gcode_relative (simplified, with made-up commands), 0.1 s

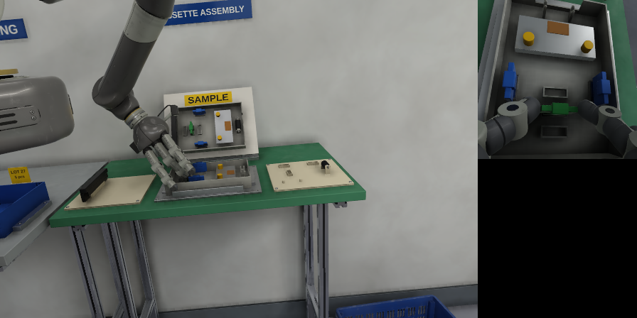R 479 220 39, 39 -49 -78, -62 -76 17, 40, tips 0 -31 174, 30 94 176, 0 32 177, -30 95 176. Base. Camera 48 -560 338, 59 75 -31, 76 -64 -8

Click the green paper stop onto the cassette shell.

G91 G1 X-0.6 Y0.3 Z5.0 A0.0 B0.0 C0.0 S40.0
